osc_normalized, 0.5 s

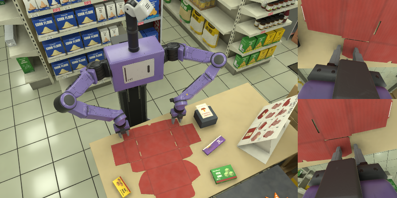R 299 -181 814, 1 7 -100, -6 -100 -7, 40. L 322 188 814, 0 -6 -100, -6 -100 6, 40. Base. Camera 1141 -296 2181, -60 21 -77, 35 94 -1

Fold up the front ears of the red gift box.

[-0.005, 0.082, 0.084, 0.000, 0.000, 0.000, 0.13, -0.023, -0.066, 0.084, 0.000, 0.000, 0.000, 0.16, 0.000, 0.000, 0.000]
